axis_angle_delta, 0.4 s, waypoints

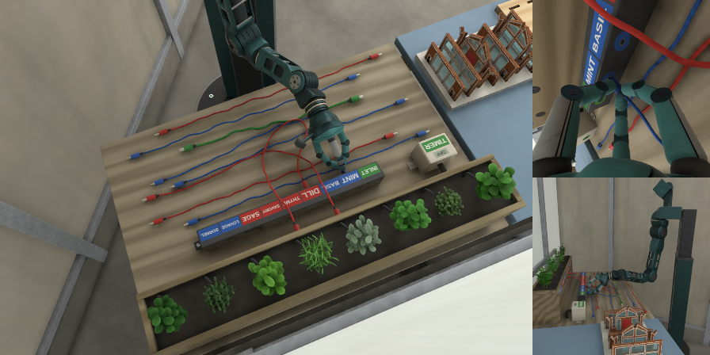R 490 330 38, 59 43 -69, -69 -17 -70, 8, tips 0 -18 152, 8 5 151, -9 5 151. Base. Camera 938 197 1057, -36 -6 -93, -6 100 -4

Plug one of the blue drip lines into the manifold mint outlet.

position: 1.5 0.5 0.5; rotation: 0.65 -0.76 0.00 0.5; gripper: 0.8; thumb: 0.0 0.2 0.0; index: -1.5 -0.9 -1.0; middle: 2.0 -1.1 -1.4
base: 0.0 0.0 0.0
